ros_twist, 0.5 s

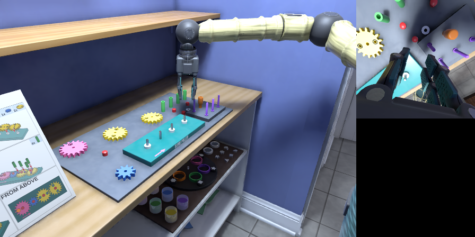R 797 -285 117, 0 0 -100, -78 -62 0, 35. Base. Camera 215 474 491, 57 -69 -45, -77 -64 0

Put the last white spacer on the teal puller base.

twist: {linear: {x: 0.079, y: -0.085, z: -0.041}, angular: {x: 0.00, y: -0.01, z: 1.27}}
gripper: {position: 0.035}
cmd_vel: {linear: {x: 0.000, y: 0.000}, angular: {z: 0.000}}
